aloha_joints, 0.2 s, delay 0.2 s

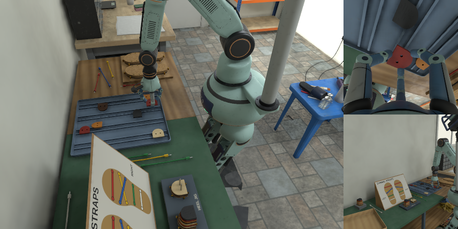R joints 12 32 132 6 11 75, 339 -73 52, 0 0 -100, -5 -100 0, 46, tips 0 -29 146, 27 16 147, -27 16 146. Torso joints 311. Base. Camera 460 800 797, -18 -70 -69, -97 24 0
[0.206, 0.559, 2.309, 0.113, 0.185, 1.307, 0.32, 0.000, -0.029, 0.146, 0.027, 0.016, 0.147, -0.027, 0.016, 0.146, 0.311, 0.000, 0.000, 0.000]

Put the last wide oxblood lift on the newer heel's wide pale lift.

[0.116, 0.362, 2.338, 0.039, 0.356, 1.354, 0.21, 0.000, -0.010, 0.138, 0.003, 0.001, 0.135, -0.002, 0.001, 0.134, 0.311, 0.000, 0.000, 0.000]
